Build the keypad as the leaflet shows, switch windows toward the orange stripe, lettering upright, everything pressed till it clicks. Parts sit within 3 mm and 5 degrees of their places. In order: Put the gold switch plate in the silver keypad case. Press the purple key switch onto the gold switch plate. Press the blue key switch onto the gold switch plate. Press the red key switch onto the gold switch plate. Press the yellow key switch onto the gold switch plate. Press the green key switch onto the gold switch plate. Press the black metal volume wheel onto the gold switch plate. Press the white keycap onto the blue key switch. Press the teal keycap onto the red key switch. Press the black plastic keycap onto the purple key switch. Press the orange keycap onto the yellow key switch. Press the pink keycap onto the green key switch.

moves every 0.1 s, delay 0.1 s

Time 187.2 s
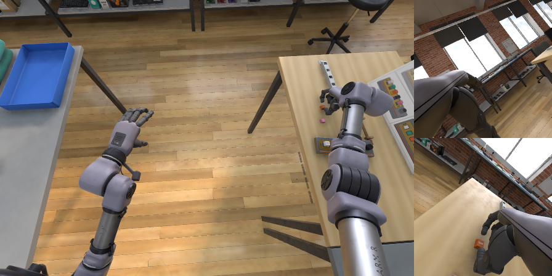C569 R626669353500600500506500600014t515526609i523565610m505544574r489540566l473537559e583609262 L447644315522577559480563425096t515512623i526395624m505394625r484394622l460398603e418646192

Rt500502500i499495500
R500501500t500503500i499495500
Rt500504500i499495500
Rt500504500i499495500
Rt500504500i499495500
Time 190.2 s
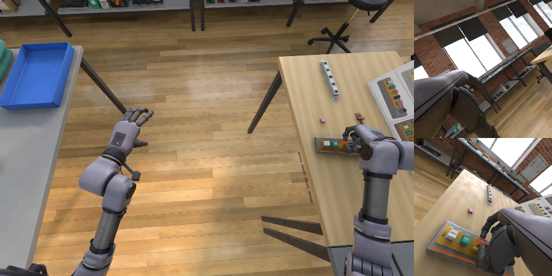C569 R630659306500600500526500597006t515530609i522556610m505545563r488542556l472540551e600634209 L447644315522577559480563425096t515512623i526395624m505394625r484394622l460398603e418646192

hold
hold
R500503500500499500500
R500506501500498500500
R500507501
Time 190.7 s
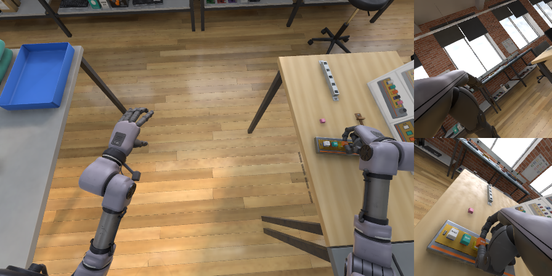C569 R630660306500600500525500597006t515530609i522556610m505545563r488542556l472540551e600634209 L447644315522577559480563425096t515512623i526395624m505394625r484394622l460398603e418646192

R500506500
R500506499
R500507499
R500507499
R499508499
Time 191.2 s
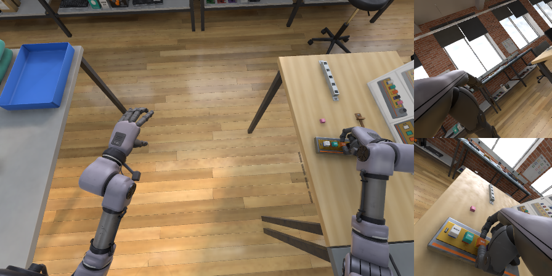C569 R630663307500600500524500597006t515530608i522556609m505545563r488542556l472540551e599635209 L447644315522577559480563425096t515512623i526395624m505394625r484394622l460398603e418646192

R499510498
R498511497
R498511497
hold
R499507498t501510497i499492497r500501499l500501499
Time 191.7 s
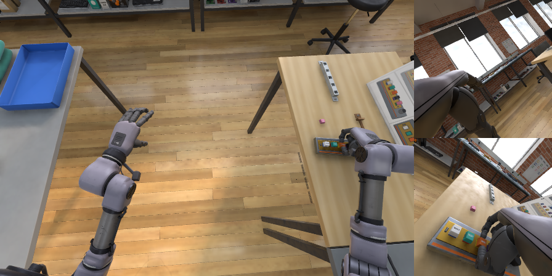C569 R630664307500600501524499597007t515529608i522556608m505545563r488542556l472540551e598636208 L447644315522577559480563425096t515512623i526395624m505394625r484394622l460398603e418646192

R499504498
R499502498
R500501499
hold
hold
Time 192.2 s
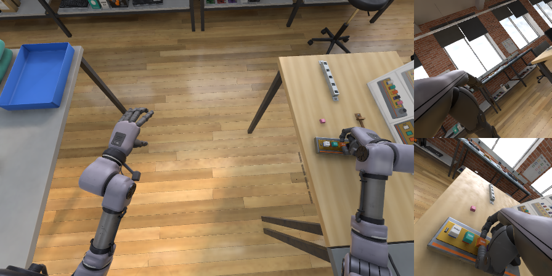C569 R630663307500600500524500597006t515529608i522556609m505545563r488543555l472540550e599635209 L447644315522577559480563425096t515512623i526395624m505394625r484394622l460398603e418646192

hold
R500501499t501505498i500495498
Rt500500499i500499500
R500500499t500499500i500501500
R500499499
R500496499t500499501i500502500
R500493500t500498500
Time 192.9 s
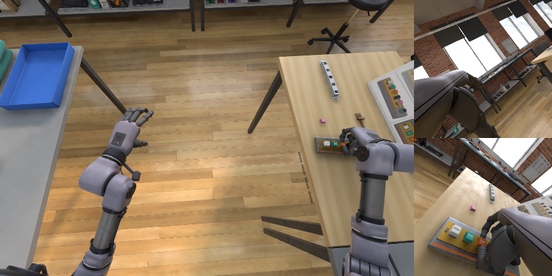C569 R630663306500600500524500597008t515528608i522558610m505545563r488543555l472540550e599635209 L447644315522577559480563425096t515512623i526395624m505394625r484394622l460398603e418646192

R500489500t500495500i501505500m500500501r500500501
R500487500t500493500i501510500m500499505r500498505l500499504
R500486502500505500500t500492501i501513500m500500506r500497506
R499487504500510500500t501495500m500500506r500497507l500499504
R497492507500514500500t501499500m500500506r500499506l500499504
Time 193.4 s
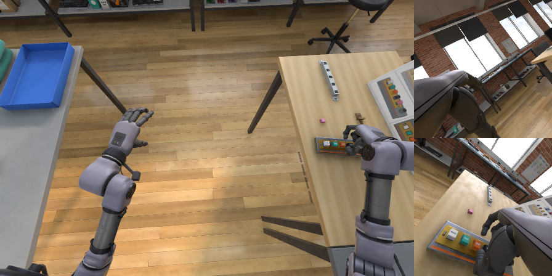C569 R630657307500600500529500596022t515520609i523569610m505544568r489540560l472539554e599634211 L447644315522577559480563425096t515512623i526395624m505394625r484394622l460398603e418646192

R497496508500517500500m500499505l500499504
R497500510500519500500l500499504
R497500512500519500500t500501500r500500501l500499503
R496501514500519499500
R496500516500519499500
